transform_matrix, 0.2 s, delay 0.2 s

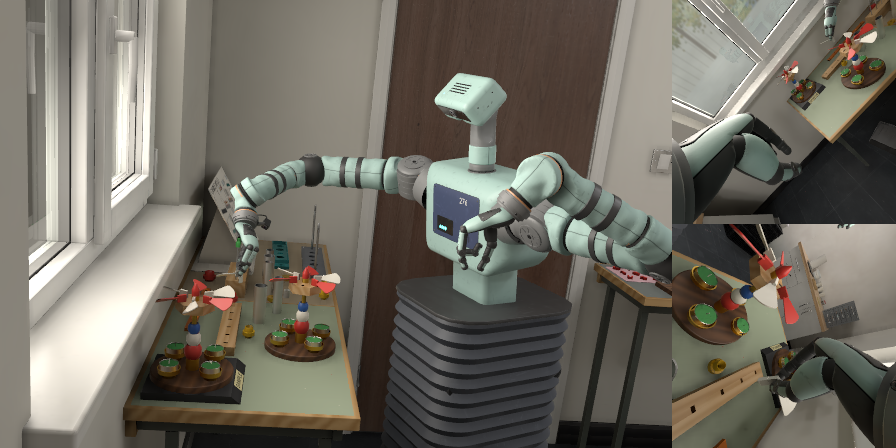R 583 -184 162, 34 5 -94, 0 100 6, 0, tips 13 33 104, 14 46 105, 5 38 53. L 340 379 342, 1 0 -100, -90 43 -1, 7, tips 13 -25 105, 13 -54 106, 5 -37 62. Base. Camera 1143 1347 689, -46 -86 -23, -89 45 9
right matrix: -0.939 -0.002 0.344 0.583 0.018 0.998 0.053 -0.184 -0.343 0.056 -0.938 0.162; gripper: 0.000; thumb: 0.013 0.033 0.104; index: 0.014 0.046 0.105; middle: 0.005 0.038 0.053
left matrix: -0.432 -0.902 0.006 0.340 -0.902 0.432 0.000 0.379 -0.002 -0.005 -1.000 0.342; gripper: 0.007; thumb: 0.013 -0.025 0.105; index: 0.013 -0.054 0.106; middle: 0.005 -0.037 0.062
base: 0.000 0.000 0.000

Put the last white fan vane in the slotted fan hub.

right matrix: -0.906 -0.287 0.311 0.571 -0.252 0.956 0.149 -0.139 -0.340 0.057 -0.939 0.206; thumb: 0.014 0.045 0.100; index: 0.016 0.035 0.101
left matrix: -0.432 -0.902 0.006 0.340 -0.902 0.432 -0.001 0.379 -0.002 -0.006 -1.000 0.342; index: 0.012 -0.054 0.106
